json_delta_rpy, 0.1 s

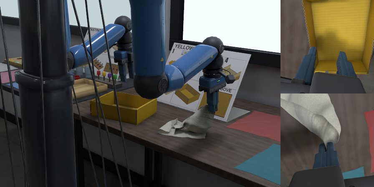R 428 -223 117, 11 -1 -99, 99 -9 11, 2. L 411 192 161, 10 -1 -99, -99 1 -10, 40. Base. Camera -687 -894 553, 70 65 -29, 68 -73 1

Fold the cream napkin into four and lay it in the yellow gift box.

{"right": {"position": {"x": 1.5, "y": -7.3, "z": 9.7}, "rotation": {"roll": 0.0, "pitch": -0.6, "yaw": 0.0}, "grip": 0.01}}
